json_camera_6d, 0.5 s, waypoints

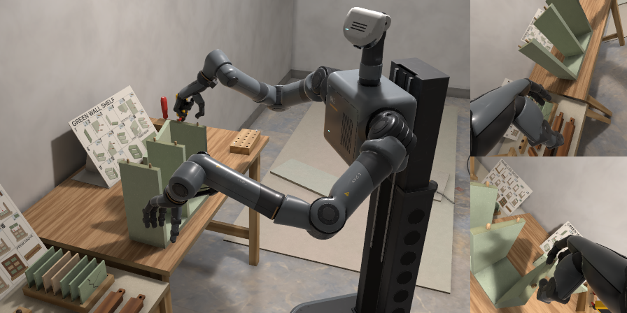R -161 -144 1830, 2 87 49, -99 -4 10, 17, tips 19 20 115, 25 63 109, 6 44 75, -13 40 66. L -191 201 1417, -14 93 35, 58 36 -73, 70, tips 17 -3 124, 27 -90 125, 6 -90 125, -16 -90 121. Base. Camera 1092, -1 -88 -48
{"right": {"position": [-0.161, -0.144, 1.830], "rotation": [-0.110, 0.487, -0.866, -0.994, -0.040, 0.103], "gripper": 0.017, "thumb": [0.019, 0.020, 0.115], "index": [0.025, 0.063, 0.109], "middle": [0.006, 0.044, 0.075], "ring": [-0.013, 0.040, 0.066]}, "left": {"position": [-0.191, 0.201, 1.417], "rotation": [0.806, -0.101, 0.583, 0.576, 0.359, -0.735], "gripper": 0.070, "thumb": [0.017, -0.003, 0.124], "index": [0.027, -0.090, 0.125], "middle": [0.006, -0.090, 0.125], "ring": [-0.016, -0.090, 0.121]}, "base": [0.000, 0.000, 0.000]}

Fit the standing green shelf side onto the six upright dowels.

{"right": {"position": [-0.230, -0.158, 1.898], "rotation": [-0.041, 0.489, -0.871, -0.999, -0.005, 0.044], "gripper": 0.007, "thumb": [0.017, 0.029, 0.108], "index": [0.026, 0.063, 0.109], "middle": [0.006, 0.044, 0.075], "ring": [-0.013, 0.040, 0.066]}, "left": {"position": [-0.189, 0.200, 1.416], "rotation": [0.806, -0.099, 0.584, 0.576, 0.360, -0.734], "gripper": 0.070, "thumb": [0.017, -0.003, 0.124], "index": [0.028, -0.090, 0.125], "middle": [0.006, -0.091, 0.125], "ring": [-0.017, -0.090, 0.121]}, "base": [0.000, 0.000, 0.000]}
